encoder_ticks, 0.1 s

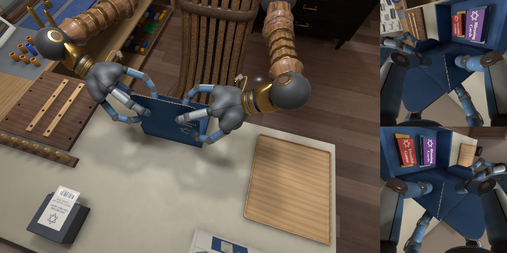R joints -31 4 40 97 49 -101 -49, 572 -74 1003, 4 78 -63, 63 47 62, 68, tips 0 -44 179, 43 0 179, 0 44 179, -43 0 179. L joints -49 1 57 100 51 -97 -45, 566 78 1005, 9 -78 -62, -66 42 -62, 69, tips 0 44 178, 44 -1 179, 0 -44 179, -44 0 179. Torso joints 618. Base. Camera 879 185 1555, -45 -16 -88, -31 95 -2
1694,2095,2500,3150,2610,901,1494,68,0,-44,179,43,0,179,0,44,179,-43,0,179,1492,2062,2695,3183,2627,939,1531,69,0,44,178,44,-1,179,0,-44,179,-44,0,179,618,0,0,2048

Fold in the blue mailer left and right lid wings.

1697,2097,2501,3142,2622,901,1489,68,0,-43,179,44,0,179,0,44,179,-44,0,179,1494,2062,2696,3178,2639,941,1525,68,0,43,178,44,-1,180,0,-44,179,-44,0,179,618,0,0,2048
